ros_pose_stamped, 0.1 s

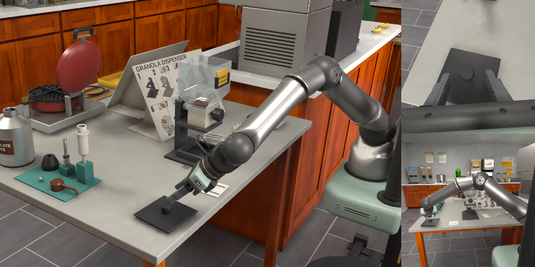R 411 643 81, 68 20 -71, 28 -96 0, 56. Base. Camera -173 1480 709, 48 -78 -41, -84 -54 4
pose: {position: {x: 0.4106, y: 0.6429, z: 0.0809}, orientation: {x: -0.916, y: -0.130, z: -0.376, w: 0.053}}
gripper: {position: 0.0558}
base: {forward: 0.0000, left: 0.0000, turn_left: 0.000}

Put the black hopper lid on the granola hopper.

pose: {position: {x: 0.4194, y: 0.6473, z: 0.0649}, orientation: {x: -0.916, y: -0.130, z: -0.377, w: 0.053}}
base: {forward: 0.0000, left: 0.0001, turn_left: 0.000}
